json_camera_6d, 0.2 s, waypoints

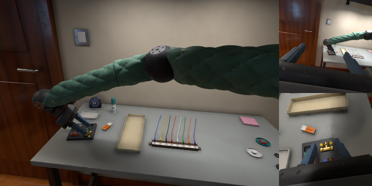R -247 160 735, 69 64 35, 10 40 -91, 52. L -501 44 113, 15 -32 93, 98 15 -11, 110. Camera 495, 3 -92 -40
{"right": {"position": [-0.247, 0.160, 0.735], "rotation": [0.722, -0.659, -0.213, 0.097, 0.400, -0.911], "gripper": 0.052}, "left": {"position": [-0.501, 0.044, 0.113], "rotation": [0.101, -0.935, -0.341, 0.984, 0.145, -0.107], "gripper": 0.110}}

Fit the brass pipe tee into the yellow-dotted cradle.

{"right": {"position": [-0.238, 0.128, 0.716], "rotation": [0.719, -0.676, -0.162, 0.175, 0.401, -0.899], "gripper": 0.052}, "left": {"position": [-0.501, 0.044, 0.113], "rotation": [0.102, -0.935, -0.341, 0.983, 0.147, -0.107], "gripper": 0.110}}
